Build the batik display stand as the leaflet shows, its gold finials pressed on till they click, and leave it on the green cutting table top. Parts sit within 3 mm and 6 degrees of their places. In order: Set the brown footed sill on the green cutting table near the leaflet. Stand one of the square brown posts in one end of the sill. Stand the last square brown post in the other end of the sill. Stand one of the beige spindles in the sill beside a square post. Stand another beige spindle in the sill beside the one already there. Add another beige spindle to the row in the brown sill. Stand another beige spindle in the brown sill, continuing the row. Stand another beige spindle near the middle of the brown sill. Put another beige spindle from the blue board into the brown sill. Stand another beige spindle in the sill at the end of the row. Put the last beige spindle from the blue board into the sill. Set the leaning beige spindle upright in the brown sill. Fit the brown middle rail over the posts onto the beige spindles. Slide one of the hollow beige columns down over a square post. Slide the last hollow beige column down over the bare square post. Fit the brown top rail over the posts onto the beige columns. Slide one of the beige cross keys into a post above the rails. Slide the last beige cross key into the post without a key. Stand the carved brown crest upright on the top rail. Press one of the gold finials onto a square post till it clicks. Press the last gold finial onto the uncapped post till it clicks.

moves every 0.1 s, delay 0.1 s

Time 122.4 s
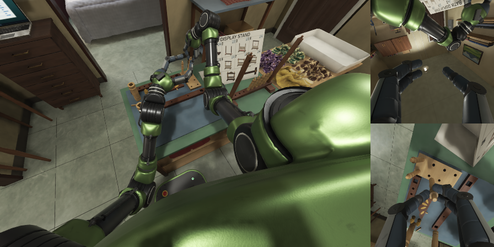C561 R506618428490599509579514441005t500488644i512509646m488513646e532614342 L497577357574477564432473569039t500529645i512472646m488473646e451650245 E474561

R562460467505525508500
R566464470507525507500
R569467474509524506500
R572472480513524505500
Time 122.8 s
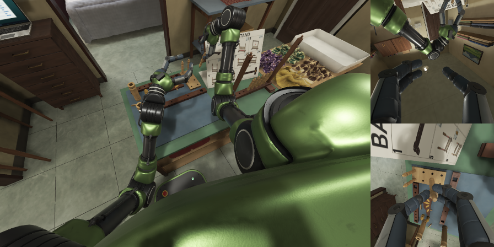C561 R526606418485597520558525422005t500488644i512509646m488513646e542621338 L496577358574477564432473569039t500529645i512472646m488473646e451650245 E474561

R575476487515523505500
R577484494515522504500
R578490498513520504500
R578502500505517504500
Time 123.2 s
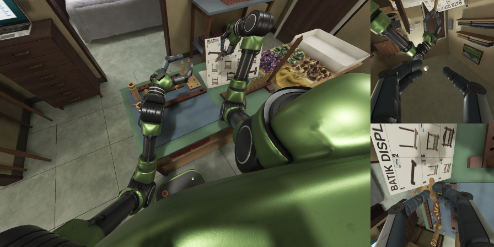C561 R551599415486591539534541416005t500488644i512509646m488513646e554626332 L496577358574477564432473568039t500529645i512472646m488473646e451650245 E474561

R575513497496514503500
R570525488485511502500
R563534478478509500500
R555540467473509499500
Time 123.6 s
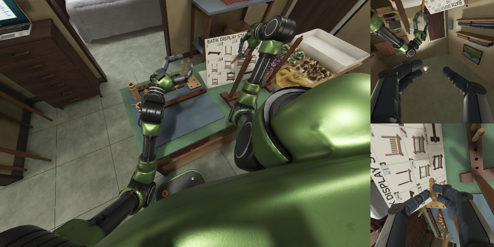C561 R575603414489593536519537409005t500488644i512509646m488513646e565627329 L496577358574477564432473568039t500529645i512472646m488473646e450650245 E474561

R548544462472508497500t500509497m500490496
R541547462473506495500
R534549467475504493500
R523544477482502493500
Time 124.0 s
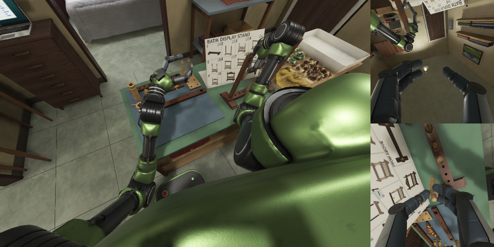C561 R591619403494600507512508401005t500488644i512509646m488512646e571626327 L496577358574477564432473568039t500529645i512472646m488473646e450650245 E474561

R512535487489500494500
R504522494
hold
hold
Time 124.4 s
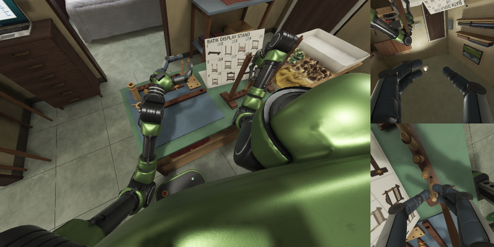C561 R596630398500600494512494401005t500488644i512509646m488512646e570629324 L496577358574477564432473568039t500529645i512472646m488473646e450650245 E474561

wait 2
R499500500
R499501501
R499503501
R499505500
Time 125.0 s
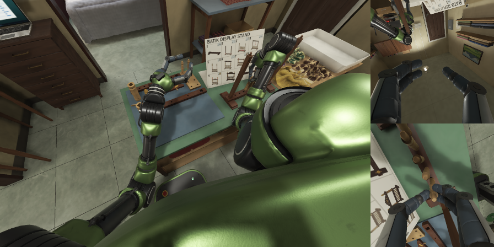C561 R596631398501600494512494401005t500488644i512509646m488512646e569629324 L496577358574477564432473568039t500529645i512472646m488473646e450650245 E474561

R499506499
R499506499
R500505499
R500505499501500500500
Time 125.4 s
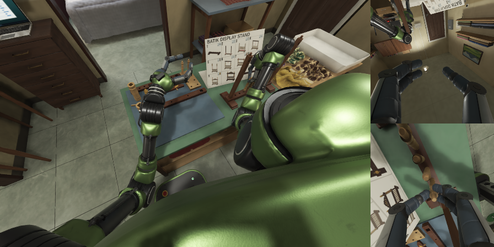C561 R596633399501600494512494401005t500488644i512509646m488512646e569630323 L496577358574477564432473568039t500529645i512472646m488473646e450650245 E474561

R500505498
R500505497502500500500
R500504497
R500504497502500501500
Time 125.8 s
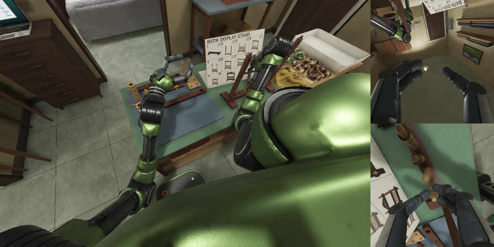C561 R596635399501600495512495401005t500488644i512509646m488512646e569631322 L496577358574477564432473568039t500529645i512472646m488473646e450650245 E474561

R500503498
R500502498
hold
hold
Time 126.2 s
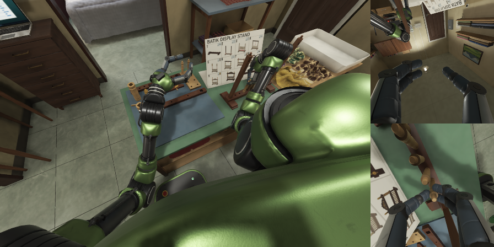C561 R596636398500600496512496401005t500488644i512509646m488512646e569632321 L496577358574477564432473568039t500529645i512472646m488473646e450650246 E474561

Rt500505498i500497499m500495498
R499499499t500501500i500500501m500500501
R499498499t500498500i500502500m500502500
R499496499t500497500i500503500m500503500
R499487499t500496499i500504499m500503499
R499476500t500492500i500511500m500508500
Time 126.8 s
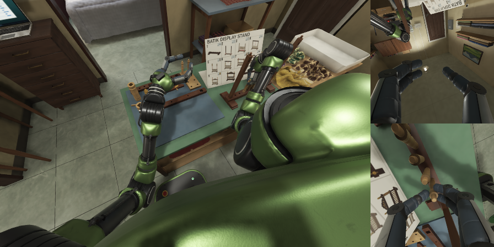C561 R596636398500600496512496401011t500485645i512511646m488515646e569632321 L496577358574477564432473568039t500529645i512472646m488473646e450650245 E474561

R498463501502499498500t500484501i500518501m500515501
R496454503505497497500m500512501
R489445510511493496500m500508500
R480439518517490495500
